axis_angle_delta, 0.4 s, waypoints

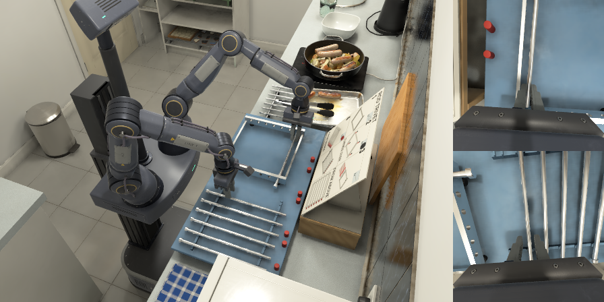R 410 -91 114, 7 0 -100, -1 -100 0, 24. L 549 264 97, 0 -21 -98, -100 1 0, 9. Base. Camera 744 -814 1164, -29 62 -73, 92 38 -5

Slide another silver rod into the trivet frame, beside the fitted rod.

right position: 2.3 0.0 -2.7; rotation: -0.04 0.10 0.99 0.5
left position: 0.1 0.8 -0.1; rotation: 1.00 -0.04 0.03 0.1; gripper: 0.0
base: 0.0 0.0 0.0
